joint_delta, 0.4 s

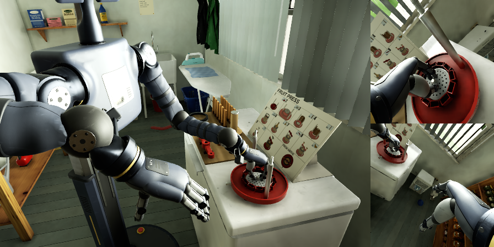R joints -2 108 -2 128 96 -39 10, 430 -311 325, 0 0 -100, 87 50 0, 96, tips 15 -12 123, 21 106 124, 4 106 125, -13 107 122, -28 104 102. L joints 20 14 -34 93 -14 -77 55, 577 162 55, 10 7 -99, -93 -36 -12, 15, tips 15 -31 124, 24 -59 125, 6 -63 126, -10 -42 57, -22 -41 52. Torso joints 839. Base. Camera 579 -576 667, -33 82 -46, 93 35 -5

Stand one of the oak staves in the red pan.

R503500498501499500501500 L473519524640516400476510t500504502i499493500m500495499r500502507l500501506 B500500500
